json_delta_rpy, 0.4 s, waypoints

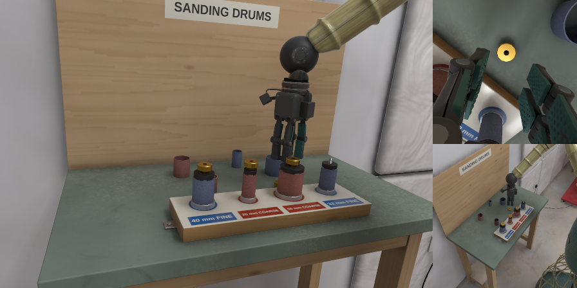R 617 -406 960, -1 0 -100, 4 -100 0, 45. Camera 198 245 1180, 69 -67 -27, -68 -73 5

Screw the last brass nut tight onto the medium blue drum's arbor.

{"arm": {"position": {"x": 10.1, "y": 1.2, "z": -17.0}, "rotation": {"roll": 0.1, "pitch": -0.5, "yaw": 4.0}}}
